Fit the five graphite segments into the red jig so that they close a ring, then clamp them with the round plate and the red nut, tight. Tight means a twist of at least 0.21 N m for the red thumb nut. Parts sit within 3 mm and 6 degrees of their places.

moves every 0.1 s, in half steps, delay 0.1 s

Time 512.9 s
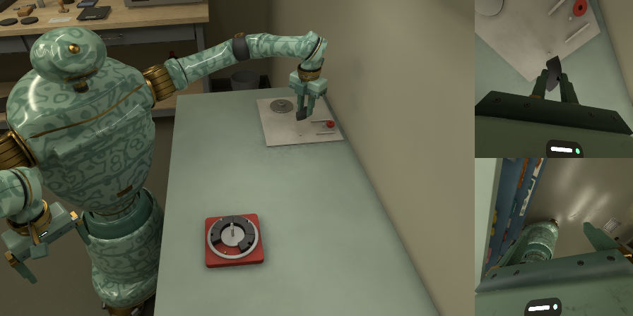C542 R399657346500600499432500427110e330618329 L547658474501600501569500428025e499622526

L444500404498528500500
L446500406500526500500
L447500408500526500500
L446500406498526502500
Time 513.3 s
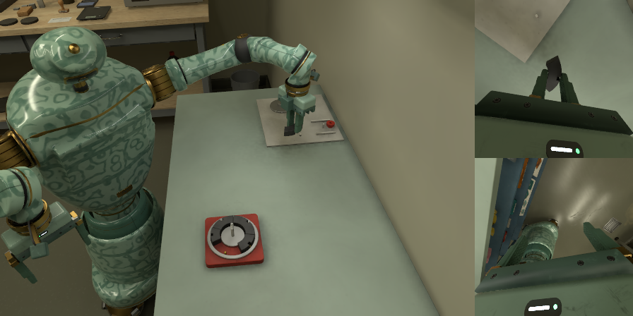C542 R399657346500600499432500427110e330618329 L536658453501600501553500415025e502619516

L447498408498526502500
L447498408498526500500
L446498406500526500500
L447500408500526500500
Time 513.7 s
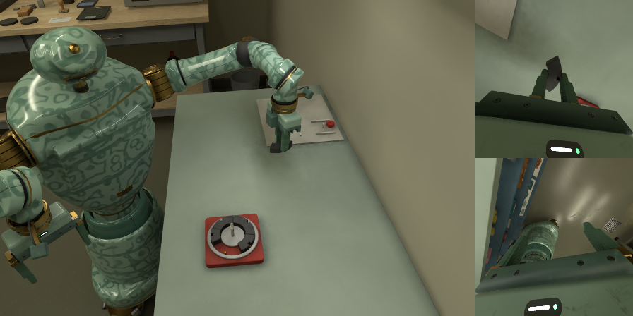C542 R399657346500600499432499427110e330618329 L525658432500600500535500406025e504616503

L447500408498526500500
L447498408498526500500
L449498408500526500500
L448500406498526500500
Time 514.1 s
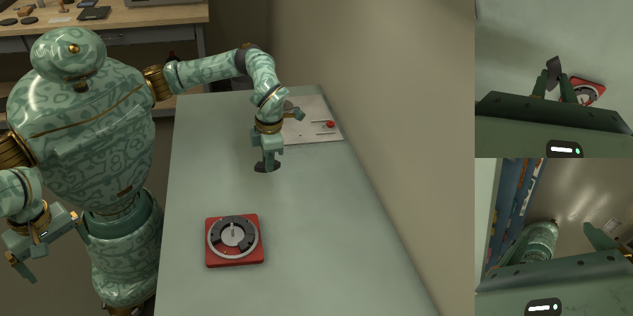C542 R399657346500600499432499427110e330618329 L513658412500600501516501401025e504613485

L446498406498526500500
L447498408498526498500
L449498408498526498500
L449500408498526500500
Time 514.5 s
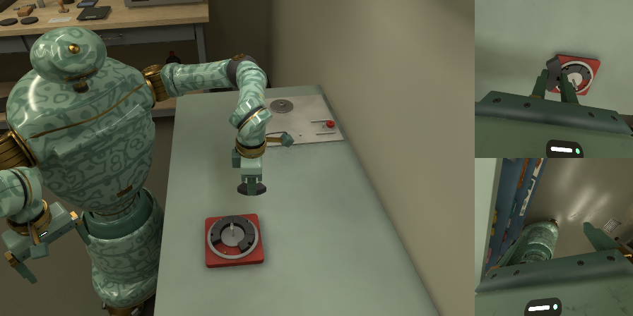C542 R399657346500600499432499427110e330618329 L502658391500600500496500400025e499613465

L449502408498526500500
L449510408498526498500
L453520413498526498500
L465542437500520498500
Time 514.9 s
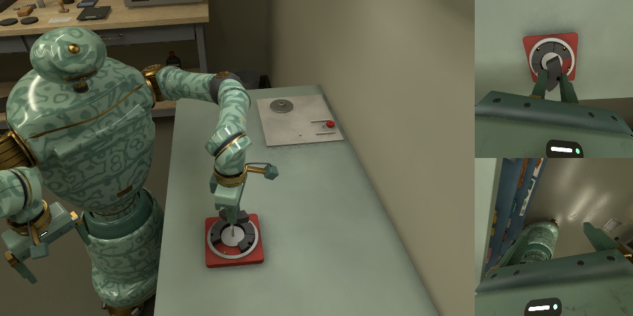C542 R399657346500600499432499427110e330618329 L490660371500600500476500403025e488615445

L481560463498514498500
L495556484
L500540496
L502522502500500500500
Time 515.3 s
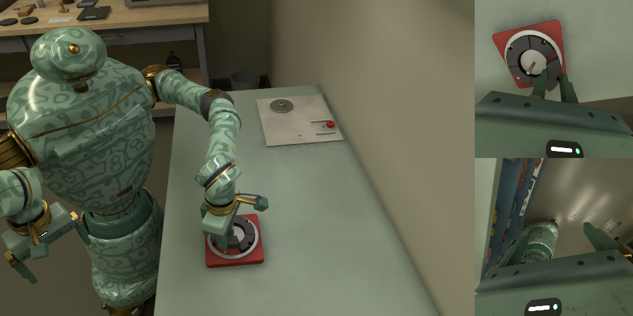C542 R399657346500600499432500427110e330618329 L486671363500600500468500405025e481622435

hold
L500500502
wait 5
L498498502
hold
hold
